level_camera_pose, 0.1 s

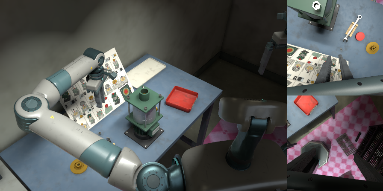R 548 669 854, 0 100 1, 99 0 14, 128. L -200 883 872, 0 100 1, -26 1 -96, 24. Base. Camera 1088, 0 69 72, 100 0 0
R637667464500600501599500514128 L450721468500600501474501404024 B500500500

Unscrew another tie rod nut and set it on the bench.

L455702470500600501432501426024
